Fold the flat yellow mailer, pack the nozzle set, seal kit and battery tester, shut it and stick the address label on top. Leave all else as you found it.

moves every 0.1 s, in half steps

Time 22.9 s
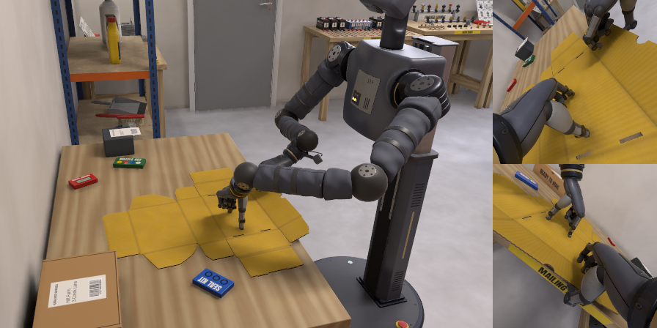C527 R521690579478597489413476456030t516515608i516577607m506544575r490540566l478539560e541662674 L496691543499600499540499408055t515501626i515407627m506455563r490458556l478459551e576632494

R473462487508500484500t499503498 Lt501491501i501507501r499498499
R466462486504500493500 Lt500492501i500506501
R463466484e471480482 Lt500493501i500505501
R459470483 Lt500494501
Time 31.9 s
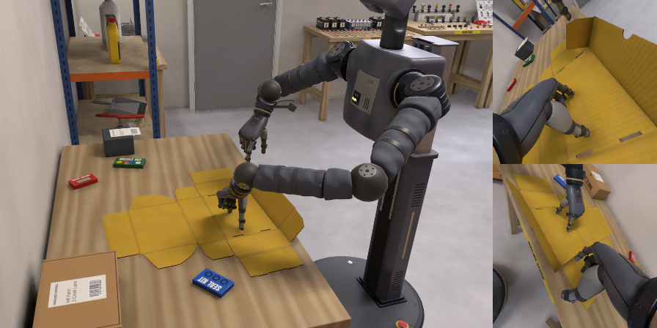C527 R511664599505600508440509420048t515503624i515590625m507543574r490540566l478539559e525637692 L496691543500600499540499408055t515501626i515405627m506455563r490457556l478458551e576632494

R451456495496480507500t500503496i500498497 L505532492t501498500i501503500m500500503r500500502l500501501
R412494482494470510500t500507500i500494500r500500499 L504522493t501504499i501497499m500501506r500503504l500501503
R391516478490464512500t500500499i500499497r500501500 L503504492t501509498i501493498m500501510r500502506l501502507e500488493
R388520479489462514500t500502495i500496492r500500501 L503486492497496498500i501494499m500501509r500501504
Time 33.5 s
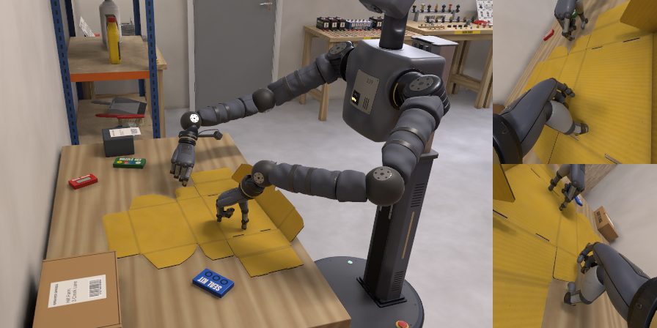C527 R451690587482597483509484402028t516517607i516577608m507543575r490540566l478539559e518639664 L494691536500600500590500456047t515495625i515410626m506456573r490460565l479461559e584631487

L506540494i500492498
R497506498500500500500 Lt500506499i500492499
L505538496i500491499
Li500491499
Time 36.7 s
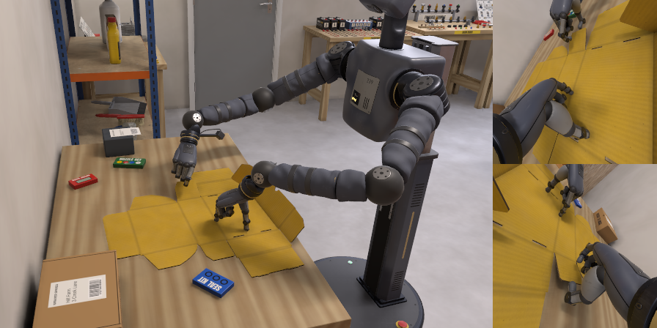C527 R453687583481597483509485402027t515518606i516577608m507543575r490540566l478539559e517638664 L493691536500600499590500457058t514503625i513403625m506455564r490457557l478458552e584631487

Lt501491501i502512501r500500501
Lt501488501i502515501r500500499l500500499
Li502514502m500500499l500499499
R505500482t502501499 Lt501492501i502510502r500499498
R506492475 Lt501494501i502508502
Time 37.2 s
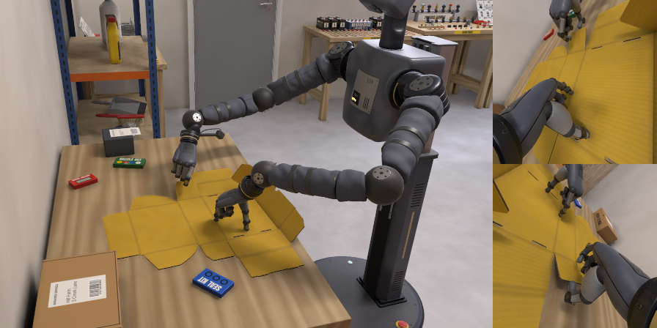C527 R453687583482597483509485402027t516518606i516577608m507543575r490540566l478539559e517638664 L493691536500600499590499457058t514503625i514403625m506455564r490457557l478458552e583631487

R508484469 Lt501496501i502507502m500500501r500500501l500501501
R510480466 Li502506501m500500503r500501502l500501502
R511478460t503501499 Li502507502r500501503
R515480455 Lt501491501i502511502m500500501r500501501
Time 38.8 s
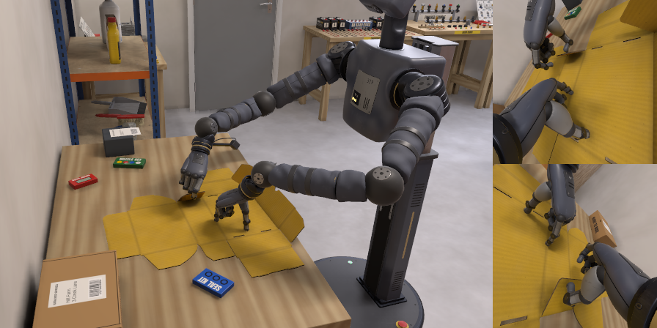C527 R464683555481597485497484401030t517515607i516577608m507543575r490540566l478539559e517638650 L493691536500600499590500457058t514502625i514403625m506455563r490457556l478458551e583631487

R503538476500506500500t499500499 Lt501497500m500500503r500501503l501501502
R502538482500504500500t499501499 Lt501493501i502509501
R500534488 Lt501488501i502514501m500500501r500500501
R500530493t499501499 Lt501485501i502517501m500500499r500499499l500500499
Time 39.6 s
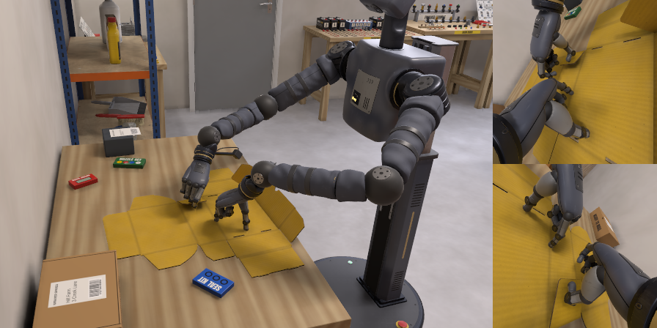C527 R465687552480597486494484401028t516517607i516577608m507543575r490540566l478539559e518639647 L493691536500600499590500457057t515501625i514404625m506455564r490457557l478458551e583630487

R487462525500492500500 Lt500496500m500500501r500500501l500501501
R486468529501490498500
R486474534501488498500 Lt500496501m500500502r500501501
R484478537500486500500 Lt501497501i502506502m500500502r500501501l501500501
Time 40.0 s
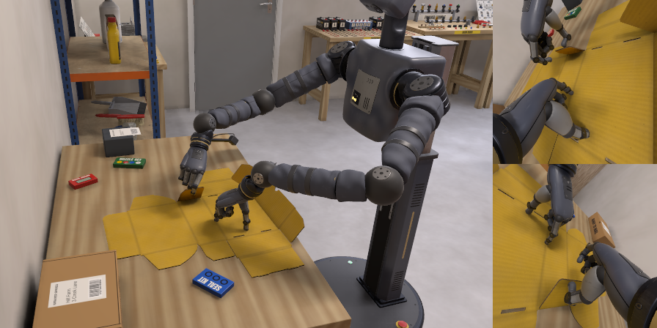C527 R463679559481597484501484401028t516517607i516577608m507543575r490540566l478539559e516636653 L493691536500600499590500457057t515502624i513403625m506455565r490457558l478459552e583630487

R481474545500488500500 Li502504501m500501503r500501502l501500502
R481462556501490498500 Lt501499500m500501503r500501503l501501503
R490462572500492496500 Lt500496500i501507501
R508476588500494496500e504494583 Lt500493501i501509502m500500499r499500500l501500500
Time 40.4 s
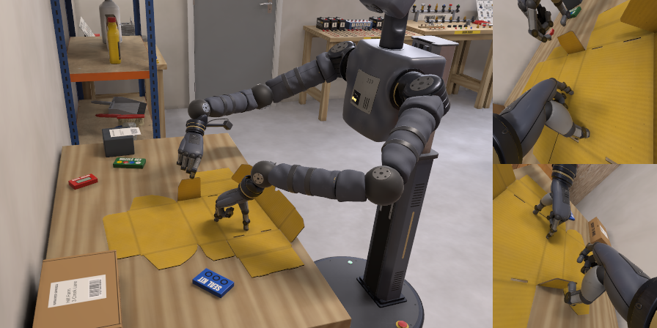C527 R460671571482597483509484402028t516517607i516577608m507543575r490540566l478539559e515634662 L493691536500600499590499457057t515502625i514403625m506456568r490459561l479460555e583630487

R520494598502494494500e514500594 Lt500495501i501508502r499499498l500499498
R524502600502496494500 Lt500496500i501506501l500499499
R520508598502496494500 Li502507501r500500499
R520520598502496494500 Lt501492501i502511501
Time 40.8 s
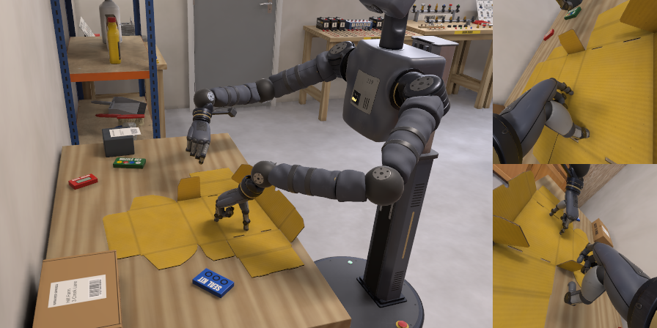C527 R466670593486597483512484402028t516517607i516577608m507543575r490540566l478539559e519634681 L493691536500600499590500457057t515502624i513403625m506456567r490458559l478459554e583631487

R516530598 Lt501493501i502509501m500499498r500500499l500500499
R511542595 Lt500495501i501507501m500499499
R506554587 Lt500496501i501506502
R504562576 Lt500498500i501504501m500501502r500500501l501500501
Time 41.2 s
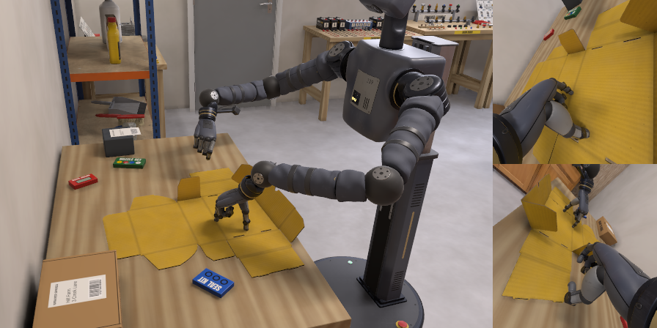C527 R469676611487598483512484402028t516517607i516577608m507543575r490540566l478539559e527636696 L493691536500600499590499457057t515502624i514403625m506455565r490458558l478459553e583631487

R502566556 Lm500501503r500501502l501501502
R500564526 Li502505501m500501504r500501503l501501503
R497548505e505510496 L509536494i502504501
R496524495e498502496 Lr500500502
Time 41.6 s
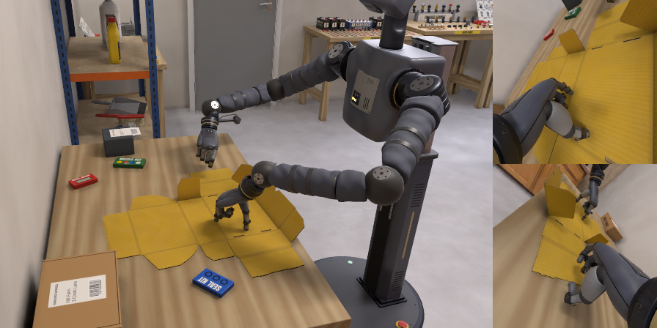C527 R470689621488598483513484402028t516517607i516577608m507543575r490540566l478539559e531639699 L493691536500600499590500457057t515502624i513403625m506457569r490459561l479460555e584631487

Lt500499501i501503501m500500501l500500501
Li501503501m500500501r500500502l500500501
Lm500500502l500500501
Lt500501500l500500501
Lt500497500i501506501
R499502497 Lt500494500i501509501m500500498r500500498l501500499
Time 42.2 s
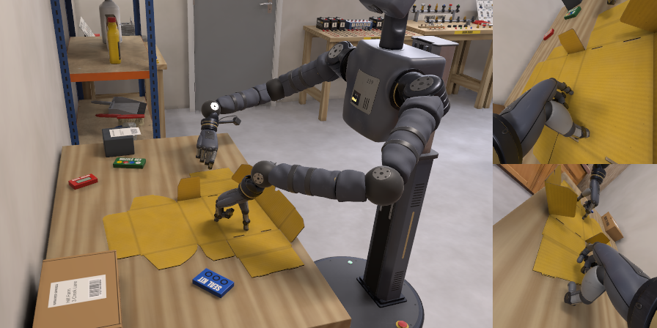C527 R470690621487598483512484402028t516517607i516577608m507543575r490540566l478539559e531639699 L493691536500600499590499457056t515501625i514403625m506457571r490459563l478460557e583631487

R499500497 Lm500500497r500500497l501499498
Lt500495501i501508502m500500497
Lt500496501i501506502m500500497r500499498l500499498
Lt501498500i502505501m500500499l500500499
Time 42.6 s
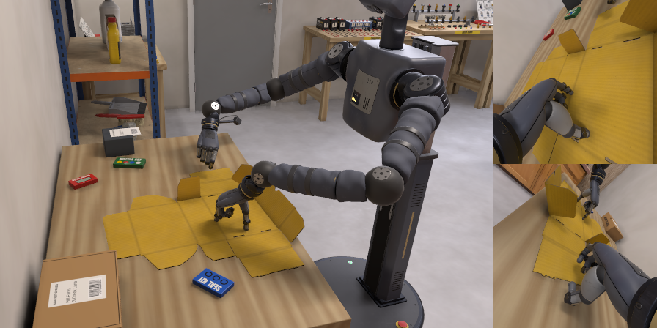C527 R470690621487598483512484402028t516517607i516577608m507543575r490540566l478539559e531638699 L493691536500600499590499456056t515501624i513403625m506457569r490459561l479460555e583631487

R495506497 Li502504500r500500501l500501500
R497522493 Lt501495501i502508501m500500501r500500501
R501536491 Lt500496501i501507501r499500500
R502532489 Li501506502r500500499
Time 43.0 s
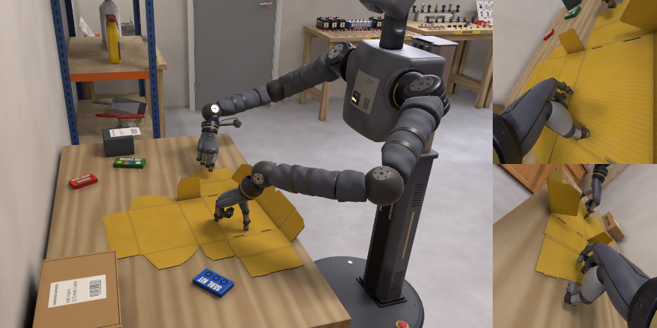C527 R471693620488598483512484402028t516517607i516577608m507543575r490540566l478539559e532640698 L493691536500600499590499457057t515501625i514403625m506457568r490459561l478460555e583631487

R499520490 Lt500498500i501505501
R500510488 Li501504501m500500501r500500501l501500501
R500506488 Lt500499500i501503501m500500502r500500502
R501504487 Ll500500502
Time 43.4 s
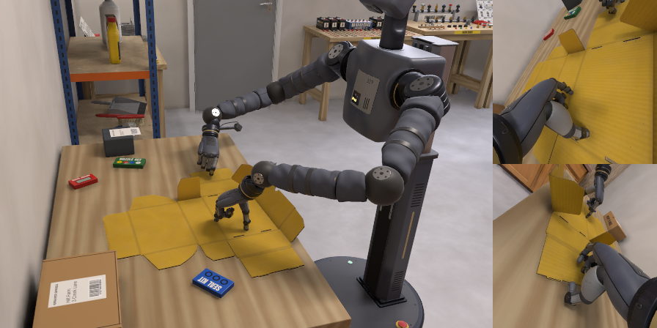C527 R471695618487598483512485402028t516517607i516577608m507543575r490540566l478539559e532641697 L493691536500600499590499457056t515501624i514403625m506457569r490459561l479460556e583631487

R501502487t501500500 Lm500500502r500501502
R501500487 Lt500500501m500500502
R501496487 Lr500501502l501500501
R501490487t502502499 Li502502500
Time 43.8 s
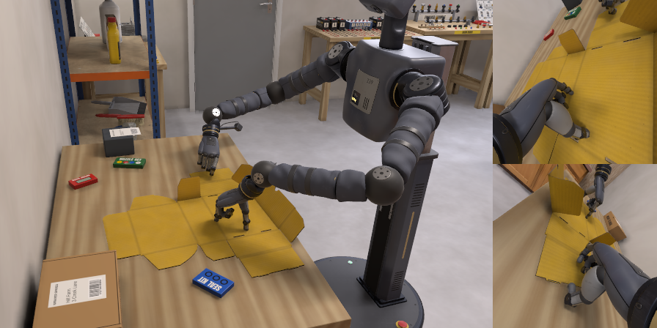C527 R471695617487598483512485402030t515515608i516577608m507543575r490540566l478539559e531641697 L493691536500600499590500457056t515502625i513404625m506457572r490460563l478460557e583631487

R500482488t502503499 Lt501497500i502504501
R501474487t502504498 Lt501492500i502509501m500500499r500499499l500500499
R502468485 Lt501488501i502512502m500500497r500500497l500500498
R504464483t502505498 Lt501491501i502511502
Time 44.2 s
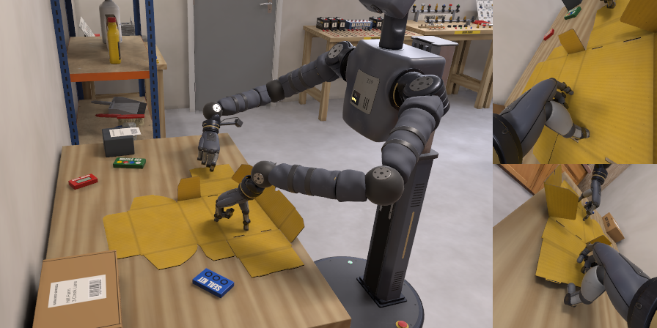C527 R472690617487598483512485402030t516515608i516577608m507543575r490540566l478539559e531639698 L493691536500600499590500457057t515502624i514403625m506457571r490459563l479460557e584631487

R505462482t502505497 Lt501493501i502508502m500500497r500500497l501499498
R505460477499500497500 Lt500495500i501506501m500500497r500500497l500499498
R505462477 Lt500497500i501505501m500499498r500499498
R504476483 Lr500499500
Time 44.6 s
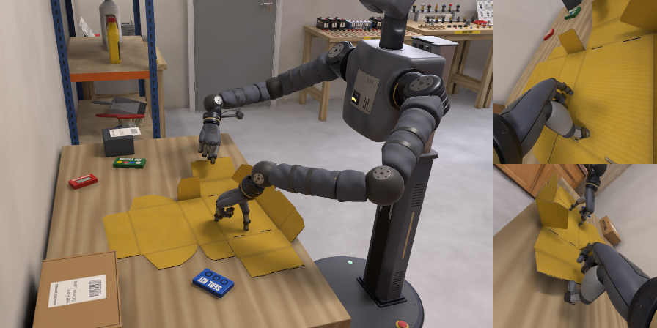C527 R473682615488598483513485402026t516519606i516577608m507543575r490540566l478539559e529637699 L493691536500600499590500457056t515501624i514403625m506457567r490460560l479460554e584631487

Lt500498501i501504501m500500502l500500501
Rt499498501 Lt500499501r500500502l501501502
Rt499497501 Li501504501m500501503r500500502
Li501503501m500500503r500500502l501501502
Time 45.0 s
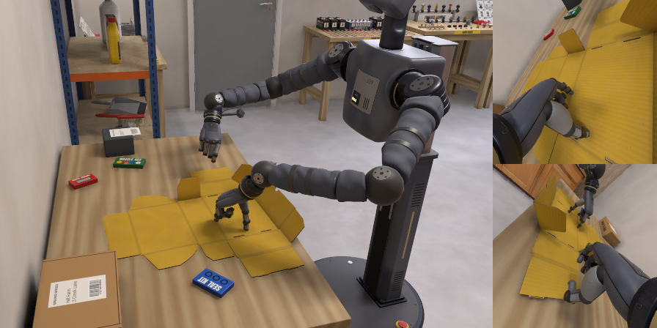C527 R473680613488598483513484402026t517519606i516577608m507543575r490540566l478539559e529636699 L493691536500600499590499457056t515501625i514403625m506456569r490459562l479460556e583631487

Lt500497500i501506501m500500502l500500501
R494510501 Lt501494500i502509501m500500499r500500499l500500499
R491526511 Lt501492501i502511502m500500497r500500497l500500498
R486542522 Lt501493501i502509502
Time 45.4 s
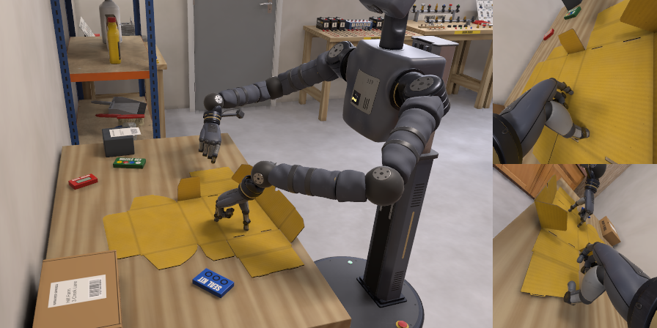C527 R473682614488598483512484402027t517518606i516577608m507543575r490540566l478539559e530637699 L493691536500600499590499457056t515501624i514403625m506457569r490459561l479460556e583631487

R483554530 Lt500495501i501507502m500500497r500500497l500499498
R484556525 Lt500497500i501506501r499499499
R491554511e505510496 Lm500500499l500499500
R496540500 Lt500495501i501508501
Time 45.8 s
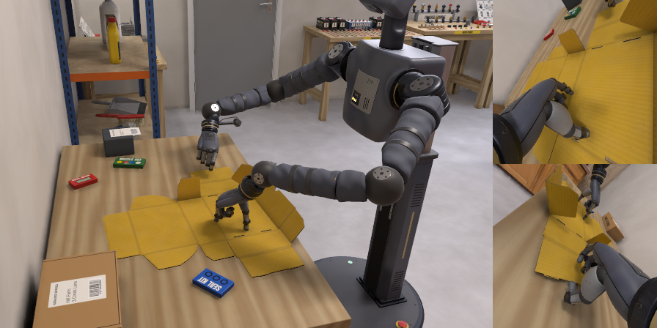C527 R471693620488598483512484402027t517518606i516577608m507543575r490540566l478539559e531640698 L493691536500600499590500457057t515501624i514403625m506457567r490459559l478459554e584631487

R497524493 Lt500495501i501507501
R499514490 Lt500497501i501505501m500500501r500500501
R502508489 Li501504501m500500502l501501501
R503504488 Lt500498500m500500503r500501502
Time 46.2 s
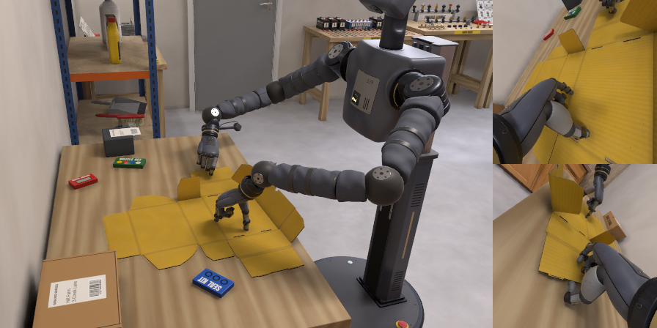C527 R471695619488598483512484402027t516518606i516577608m507543575r490540566l478539559e531641697 L493691536500600499590499457056t515501625i514403625m506457567r490458560l478459555e583631487

R502504485 Lr500501502l501501502
R501502484 Lt501497500
R502498485 Lt501498500l500500501
R501492487t500501500 Li502504501
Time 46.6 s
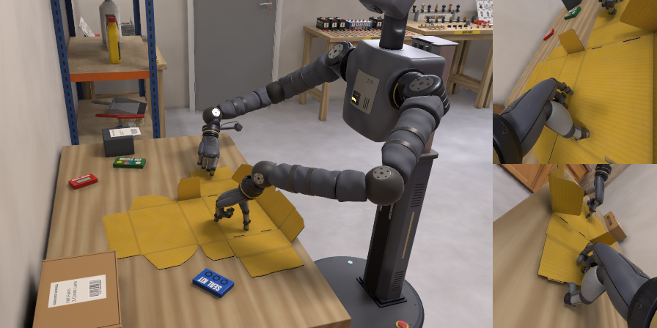C527 R472695618488598483512485402029t516516607i516577608m507543575r490540566l478539559e531641697 L493691536500600499590500456057t514501624i513403625m506456570r490459562l479460556e584631487

R501486487 Lt501499501i502503501m500500501r500500501
R501478487 Ll500500501
R501472487 Lm500500502
R501468484t502503499 Lr500500501
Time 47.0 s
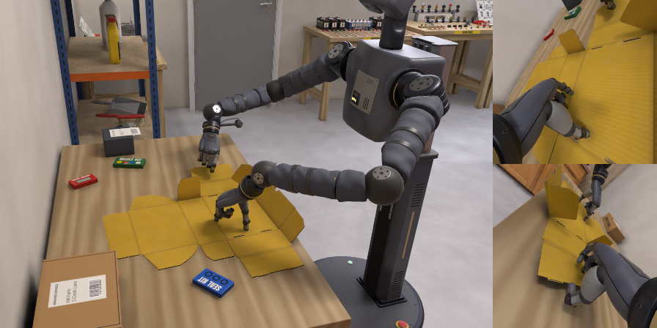C527 R472691617488598483512485402030t515515607i516577608m507543575r490540566l478539559e531639698 L493691536500600499590499457056t515502625i514403625m506457571r490459563l478460557e583631487

R501464484 Lt501495500i502507501
R502462482 Lt501491500i502510501m500500497r500499498l501499498
R503460481t501503499 Lt501490501i502511502r500500497
R502468482 Lt500492501i501510502
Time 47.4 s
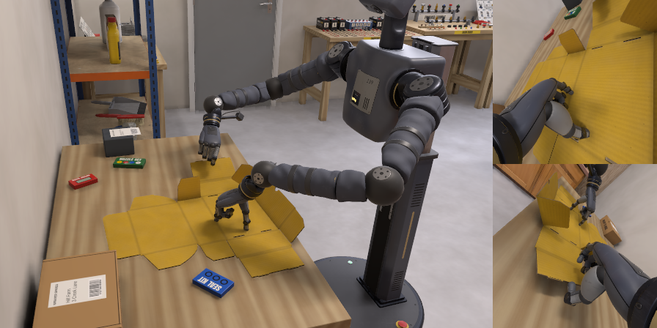C527 R473683615488598483512485402028t516517607i516577608m507543575r490540566l478539559e529637699 L493691536500600499590499457057t515501624i514403625m506456570r490459562l479460556e584631487

R500484488t501502499 Lt500495501i501508502m500500497r500500497l500500498
Lt500496500i501506501r500499498l500500498
Rt501501499 Lt500497500i501505501m500500499r500499499l500500499
Lm500500501r500500501l500500501
R499492490 Lt500498501i501504501m500500502r500500502
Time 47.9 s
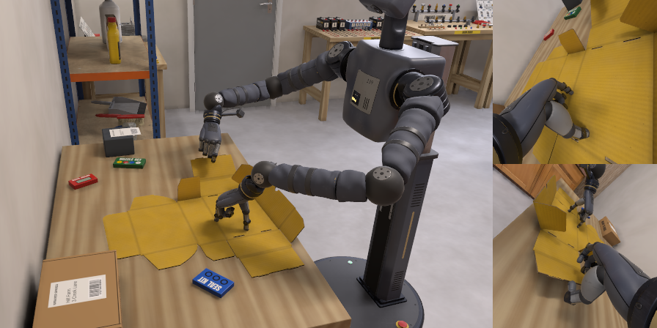C527 R473680614488598483513485402027t516518606i516577608m507543575r490540566l478539559e529636699 L493691536500600499590500457057t515501624i514403625m506457567r490459559l478460554e584631487

R505476482 Lt500499501m500500503r500501503l501501502
R508460472 Li501503501m500500503l501501502
R510452466t500499500 Lm500500503r500500502l501501502
R512448458 Lt501496500i502506501m500500501
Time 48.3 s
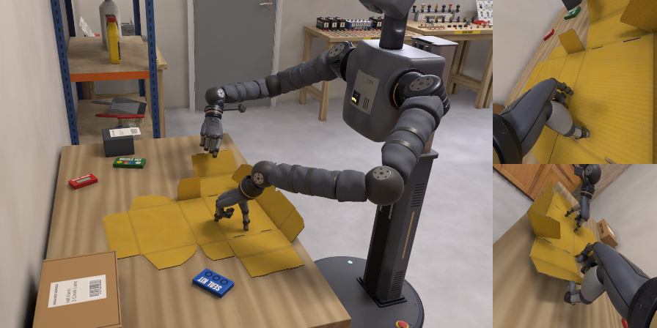C527 R475672609488598483512484402027t516518606i516577608m507543575r490540566l478539559e527634698 L493691536500600499590499457056t515501625i513403625m506457571r490459562l479461557e583631487

R515448450 Lt501491500i502510501m500500498r500499498l500499499
R517452444 Lt501489501i502513502m500500497l500500498
R519454441e477486473 Lt501491501i502511502m500500497r500500497
R522460436e477488469 Lt500494501i501508502m500500497r500500497l500499498
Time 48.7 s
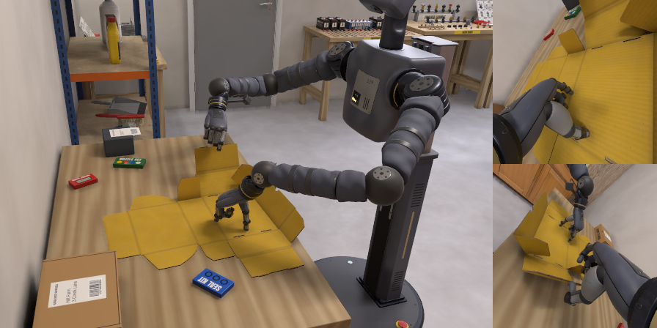C527 R479663600488598483513484402028t516517606i516577608m507543575r490540566l478539559e523632693 L493691536500600499590499457056t515501624i514403625m506457569r490459561l479460556e584631487

R522466431e477492462 Lt500496501i501507501
R525474428 Lt500497501i501505501r500499499
R524482425 Lm500500501r500500501l501500501
R524490425 Lm500500502r500500502
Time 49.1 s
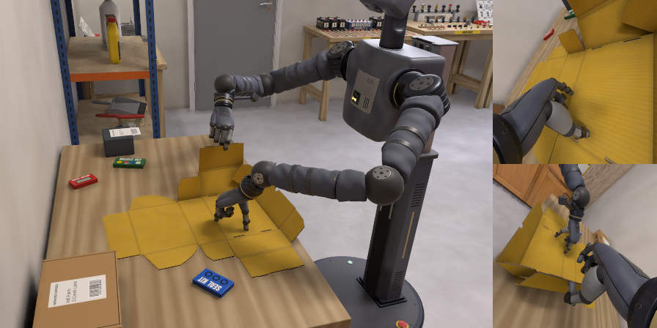C527 R485655584488598483512485402028t516517606i516577608m507543575r490540566l478539559e518631684 L493691536500600499590499457056t515501625i514403625m506457566r490458559l478459554e583630487

R523498427 Lt501494500i502508501
R518502442 Lt501492500i502510501m500499499r499500499l500500499
R507504471 Lm500500497r499499497l500500498
Lt500493501i501509502
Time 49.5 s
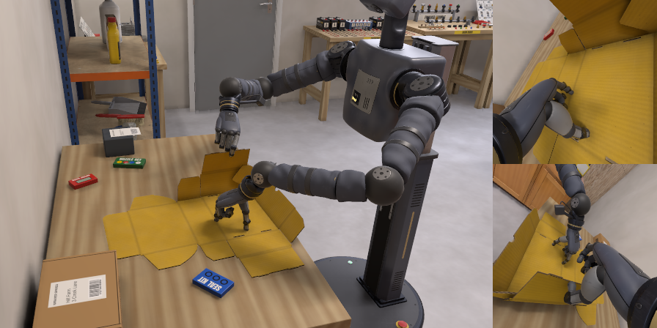C527 R490654573488598483512485402028t516517606i516577608m507543575r490540566l478539559e516632676 L493691535500600499590499457057t515501624i514403625m506456567r490458559l479459554e583630487

Lt500495501i501507502m500500499r500499499
Rt500499500 Lt500497501i501506502m500500501r500500501
Li501505501m500500502r500501502l500500501
Lt500498500i501504500m500500503r500501503l500501502
R495504497 Lt500497500i501505501m500500503
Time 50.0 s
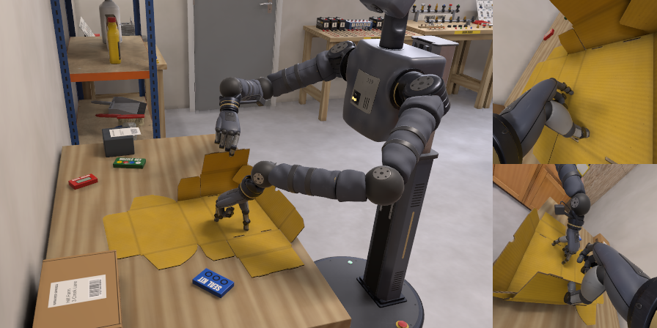C527 R490654574488598483512484402028t516517607i516577608m507543575r490540566l478539559e516632676 L493691536500600499590499457056t515501625i514403625m506456567r490459560l478460554e583630487

Lt500496500i501506501
R495504497 Lt500497501i501505502
Lt500498501i501504501l501500501
Lt500499501m500500501r500500501
R492504502 Lt500498500l501500501
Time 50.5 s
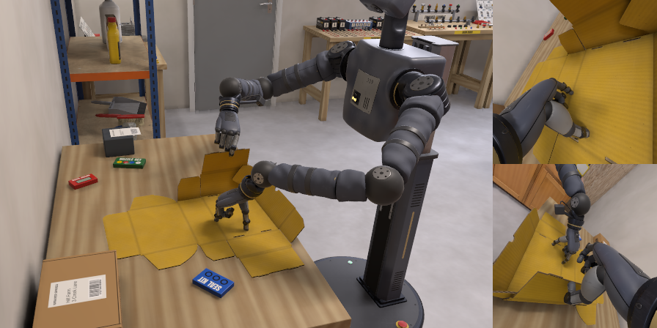C527 R490654574488598483512484402028t516517607i516577608m507543575r490540566l478539559e516632676 L493691536500600499590499457056t515501625i514403625m506456569r490459561l479460556e583630487

R482504529 Lt501494500i502508501
R471504560 Lt501493500i502509501m500500498r500500498l500499499
R465510577t500501500 Lt500495501i501508502m500500497l500499498
R464518579 Lt500496501i501506502
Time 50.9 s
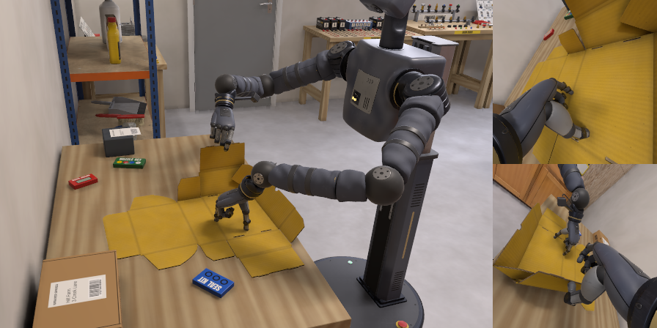C527 R485655584488598483512484402028t516517607i516577608m507543575r490540566l478539559e518631684 L493691536500600499590499457057t515501624i514403625m506456568r490459560l478460555e583630487

R466524573 Lt500497501
R467530567 Li501504501m500500501r500500501l501500501
R470530559 L508528495t500499500i501503500m500500503r500500502
R473524549t500499500i500501500 L508518495t500502500i501500500m500500505r500500503l500501504
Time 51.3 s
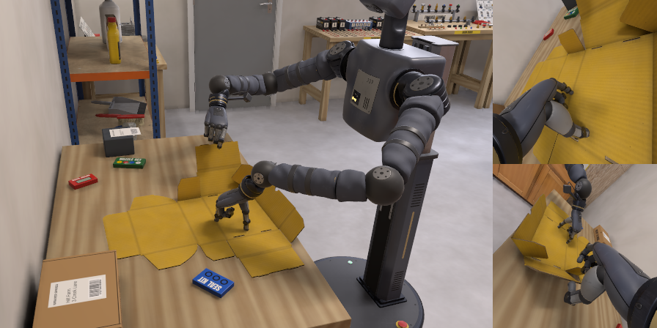C527 R478661601488598483512484402027t516517607i516577608m507543575r490540566l478539559e523631694 L494691535501600499590499457056t515500625i514402625m506456569r490459561l479460555e584630487

R484492521501504498500 L508500495t500505500i501499501m500500506r500499503l500501504
R495462490504506498500t499496502i499503502 L505476496t500504500i501501501r500500503l500501504
R504464464505512496500t499496503i499503503e478480479 L502442497i502503501l500500502
R507486452506516494500i499503504 L504418498t501498500i501503500r500501502
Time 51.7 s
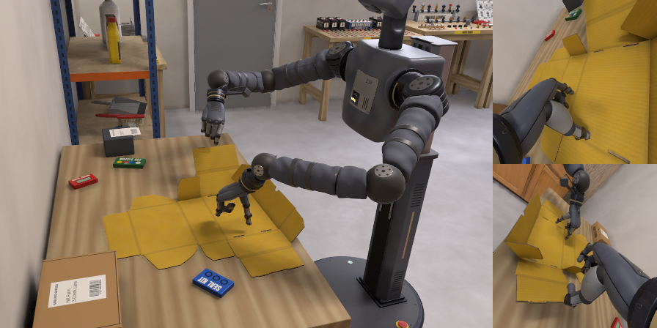C527 R477656598490598486506486401033t515514609i515580610m507543575r490540566l478539559e521629693 L494683535503600499590497457059t515504625i515403626m506456574r490459565l478461559e584628486

R506502449506518494500t500497505i500504506 L506406499t500494501i500506501m500500499r500501501
R506508447509518494500t500497504i500504505 L511404498t500499500i500500499m499500500r500501501
R506508447509520494500t500496507i500504506 L542430489t500494501i500506501m500500499l501500499
R507508448506520494500t500496505i500503504 L576462482500502500500t500492501i500508501m500500498r500500499l501500498
